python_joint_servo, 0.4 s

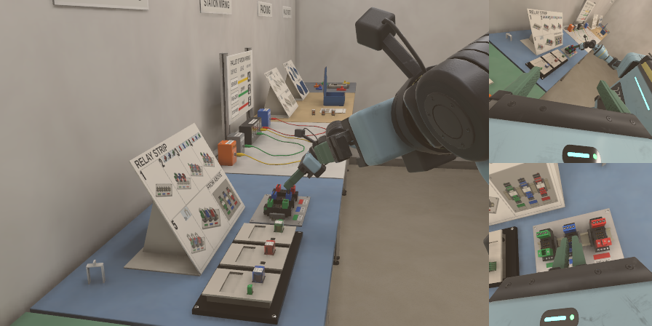R joints -12 61 26 95 -123 51 8, 417 -655 84, 65 -18 -74, -25 -97 1, 8. L joints 65 49 -19 110 -60 76 -11, 416 180 425, 9 -94 -34, -94 -19 29, 110. Torso joints 505. Base. Camera 565 683 542, -1 -96 -28, -100 2 -3
right.servo_j([-0.215, 1.057, 0.462, 1.658, -2.143, 0.885, 0.146])
right.gripper.move(0.008)
left.servo_j([1.135, 0.856, -0.331, 1.923, -1.055, 1.334, -0.193])
left.gripper.move(0.110)
torso.move(0.505)
base.move(0.000, 0.000, 0.000)

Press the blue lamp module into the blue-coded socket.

right.servo_j([-0.199, 1.048, 0.427, 1.636, -2.151, 0.861, 0.141])
right.gripper.move(0.000)
left.servo_j([1.138, 0.853, -0.333, 1.921, -1.057, 1.334, -0.192])
